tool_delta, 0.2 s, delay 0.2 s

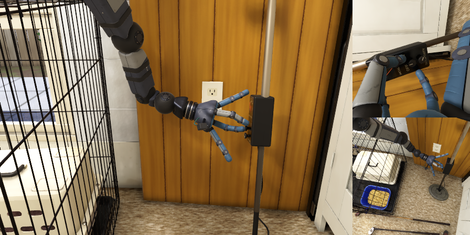R 197 369 845, 95 24 -21, -1 68 73, 37, tips 0 -27 147, 115 0 129, 0 26 146, -115 0 129. Base. Camera 791, -1 37 93, 100 2 0

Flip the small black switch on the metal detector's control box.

R503499506501503500494t500505500i501500500m500497500r500500500 B500500500
